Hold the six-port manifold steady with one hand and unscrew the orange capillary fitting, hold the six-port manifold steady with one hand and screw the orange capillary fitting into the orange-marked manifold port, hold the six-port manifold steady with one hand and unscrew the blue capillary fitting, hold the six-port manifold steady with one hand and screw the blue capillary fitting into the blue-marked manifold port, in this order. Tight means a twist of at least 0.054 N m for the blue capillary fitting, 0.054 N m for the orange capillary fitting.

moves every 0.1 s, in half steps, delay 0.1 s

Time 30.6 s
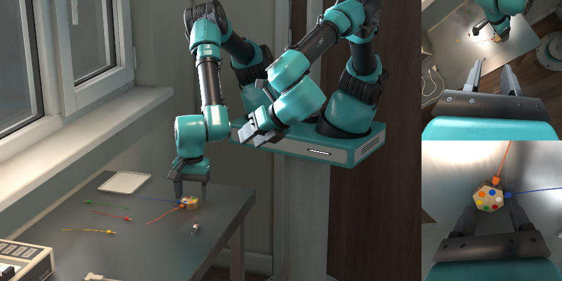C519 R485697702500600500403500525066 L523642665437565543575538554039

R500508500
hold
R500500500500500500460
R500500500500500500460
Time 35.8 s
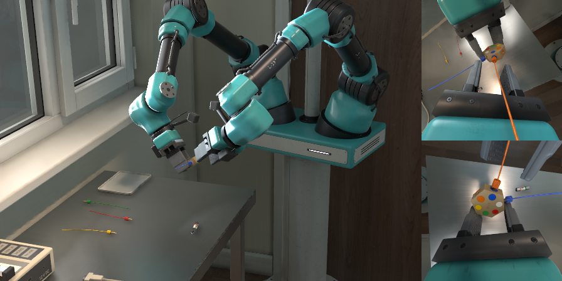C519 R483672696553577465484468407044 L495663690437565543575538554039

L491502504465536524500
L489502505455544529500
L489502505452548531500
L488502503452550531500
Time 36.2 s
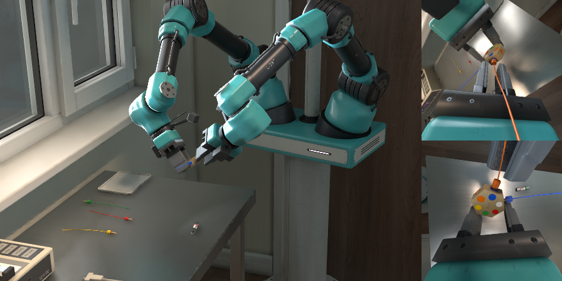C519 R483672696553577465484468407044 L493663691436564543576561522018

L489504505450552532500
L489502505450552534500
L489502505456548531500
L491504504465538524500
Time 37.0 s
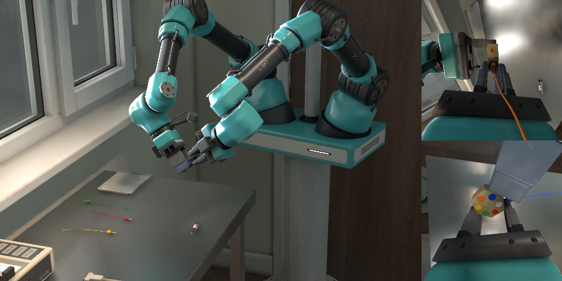C519 R483672696553577465484468407044 L489664692437565544540575447014

hold
hold
hold
L502504498525474482500
L505508497549448464500
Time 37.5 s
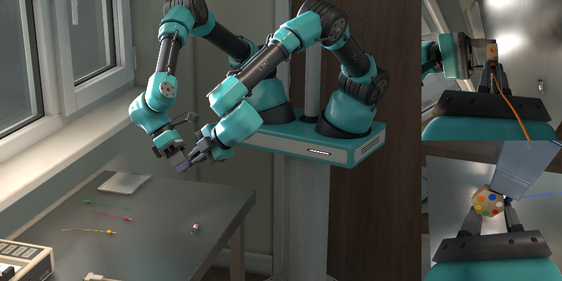C519 R483672696553577465484468407044 L489664692438565544540575447008

L508510498562436457500
L508508500564434457500
L510508500566432454500
L511506504567432454500
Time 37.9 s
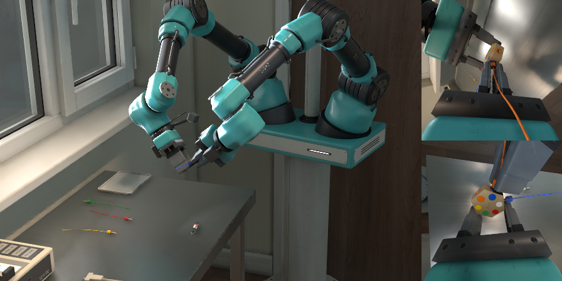C519 R483672697553577465484468406044 L490666692437565543573568504008

L510506506567432454500
L510504508566432454500
L508502508566432454500
L509500510566432454500
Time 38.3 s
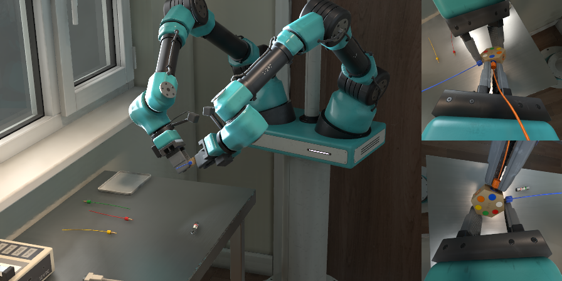C519 R483672696553577465484468407044 L492667693438565544571523567008

L507498511566432454500
L505496511567430454500
L502496510566432454500
L500494510566432454500
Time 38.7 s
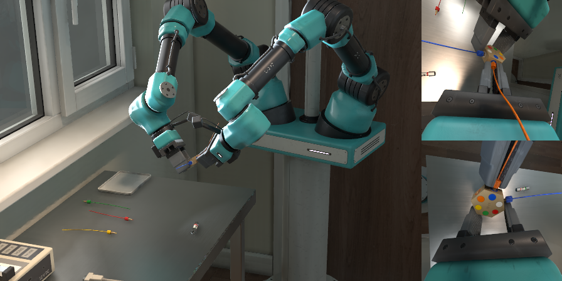C519 R483672696553577465484468407044 L494667695438565544525464590008

L500492510566430454500
L498492509564432455500
L495492507559440460500
L497494503539458473500
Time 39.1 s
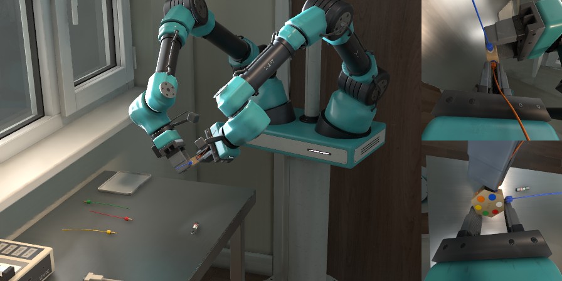C519 R483672696553577465484468407044 L494665697438565543465428559008

L498496500521478485500
hold
L500500500502498500500
hold
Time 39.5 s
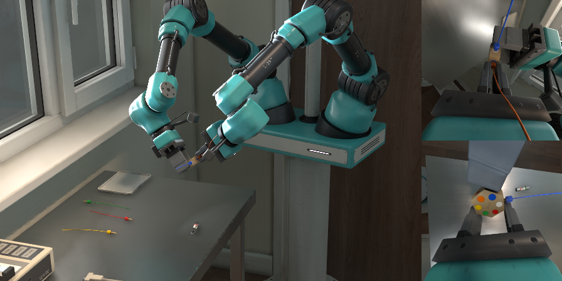C519 R483672696553577465484468407044 L493665698438565544445424535008

hold
L500500500500500500510
L500500500500500500507
hold
hold
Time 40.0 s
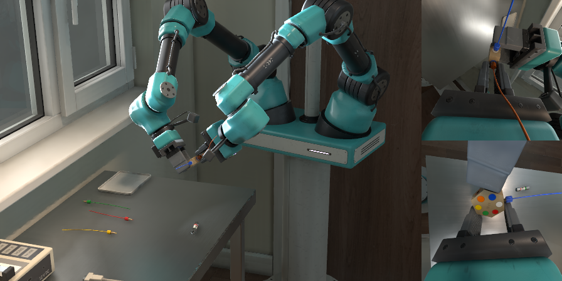C519 R483672696553577465484468407044 L493665698438565544445424535015

L500502500491508506500
L503504497468532522500
L505508495447554537500
L505510493438564543500
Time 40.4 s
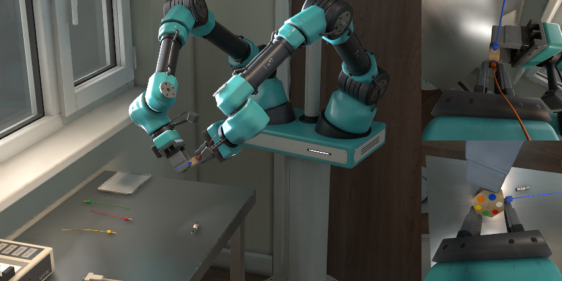C519 R483672696553577465483468407044 L493665697438565543455425548015

L502508489436566543500
L499506488436568545500
L498506490436566545500
L496506491434566546500
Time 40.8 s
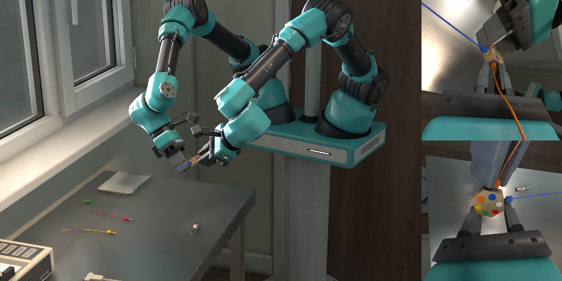C519 R483672696553577465484468407044 L494667695438565543511453587015

L495502489434568546500
L493500489433570546500
L491498490433570546500
L490496492434568546500
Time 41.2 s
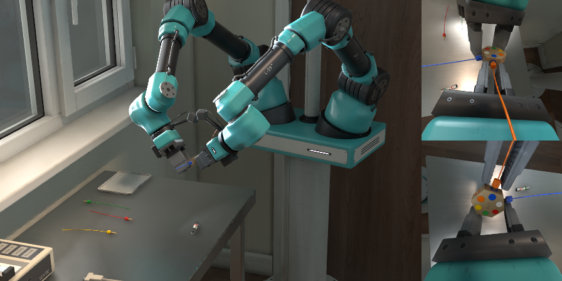C519 R483672696553577465484468407044 L493667693437565543563509577015

L490494494433570546500
L489494496433570546500
L489492498431570548500
L492492500433570548500
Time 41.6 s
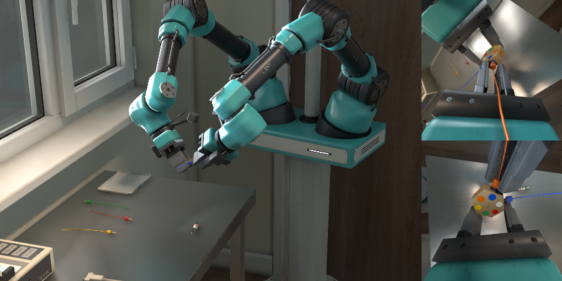C519 R483672696553577465484468407044 L491666692438565544577560520015

L492490502433570546500
L493492504433570546500
L495490507433568546500
L496490509431570548500
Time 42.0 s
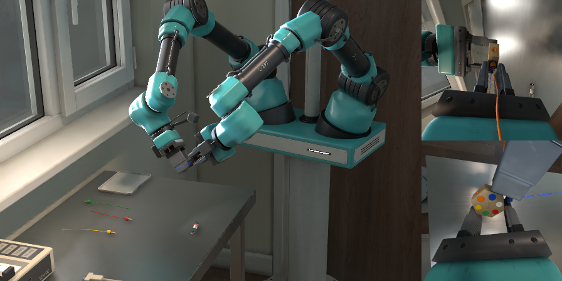C519 R483672696553577465484468407044 L489664692438565544544575451015

L498490511433570546500
L500494510436568543500
L503496512436566545500
L505498511436566545500
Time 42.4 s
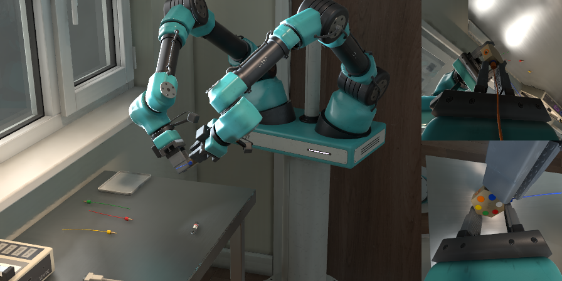C519 R483672696553577465484468407044 L488662694438565544484543411015

R500500500498500500500 L507498511436566543500
L507500511434568546500
L508502508436566545500
L510504506436566545500
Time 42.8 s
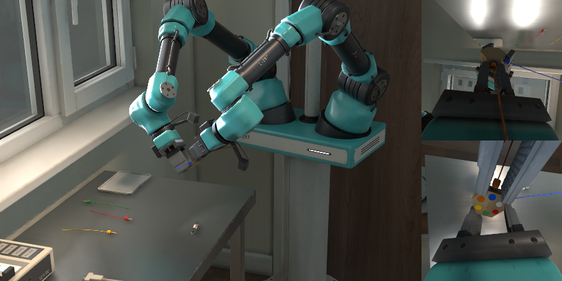C519 R483672696553577464484468407044 L490662697438565543435488425015

L510504506436564543500
L509506504441560540500
L507504503461542527500
L504504499479522515485
